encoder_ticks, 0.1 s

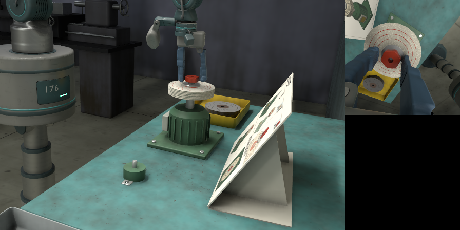R joints -13 45 82 0 52 -105, 659 146 219, 1 1 -100, -88 -47 -2, 55. Torso joints 338. Camera 1328 -778 489, -57 75 -33, 78 62 5
1900,2559,2981,2051,2640,852,55,338

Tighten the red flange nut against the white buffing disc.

1911,2570,2959,2047,2652,495,55,338
